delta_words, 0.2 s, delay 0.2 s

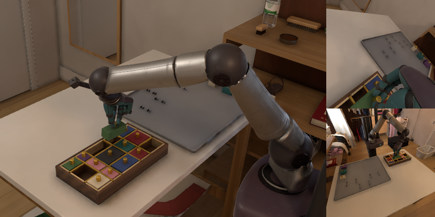R -110 753 1111, 0 100 0, 28 0 96, 6, tips 15 35 125, 24 57 125, 6 57 126, -10 42 60, -22 40 54. Base. Camera 880, 3 53 85, 100 -6 0

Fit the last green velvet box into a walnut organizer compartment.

R left 47 down 26 near 34 tipaway 0 close 6t500507498i499498499m499496498r500500500l500500500 B500500500
